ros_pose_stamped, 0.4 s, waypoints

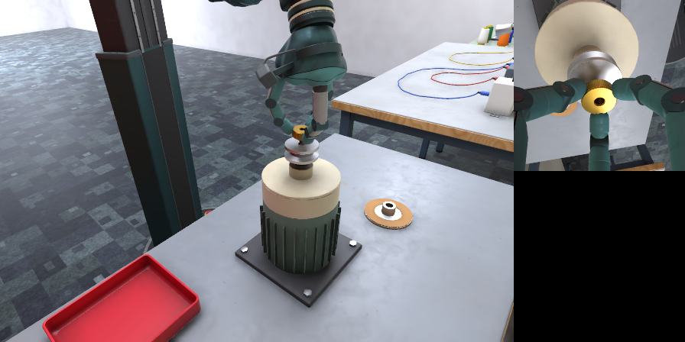R 472 -377 1005, -11 15 -98, -55 82 19, 26, tips 0 -22 151, 18 11 151, -18 10 151. Base. Camera 567 -851 1224, -30 80 -53, 94 32 -5
pose: {position: {x: 0.4724, y: -0.3765, z: 1.0050}, orientation: {x: 0.290, y: -0.953, z: -0.088, w: 0.029}}
gripper: {position: 0.0261}
thumb: {thumb_x: 0.0000, thumb_y: -0.0219, thumb_z: 0.1514}
index: {index_x: 0.0184, index_y: 0.0106, index_z: 0.1514}
middle: {middle_x: -0.0181, middle_y: 0.0105, middle_z: 0.1514}
base: {forward: 0.0000, left: 0.0000, turn_left: 0.000}

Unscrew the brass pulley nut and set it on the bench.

pose: {position: {x: 0.4682, y: -0.3765, z: 1.0211}, orientation: {x: 0.288, y: -0.953, z: -0.089, w: 0.030}}
gripper: {position: 0.0113}
thumb: {thumb_x: 0.0000, thumb_y: -0.0121, thumb_z: 0.1473}
index: {index_x: 0.0057, index_y: 0.0034, index_z: 0.1449}
middle: {middle_x: -0.0064, middle_y: 0.0034, middle_z: 0.1455}
